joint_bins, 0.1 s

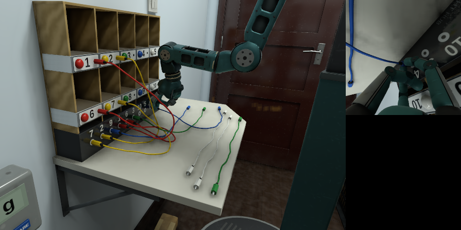R joints -19 8 88 -10 -105 0, 479 91 45, 55 2 -84, 78 35 52, 20, tips 0 30 106, 9 5 149, -13 7 150. Torso joints 759. Base. Camera -150 751 353, 60 -72 -35, -76 -65 4

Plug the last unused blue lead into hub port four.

128 128 128 128 128 128 29 128 128 128 128 128 128 128 128 128 128 128 128 128
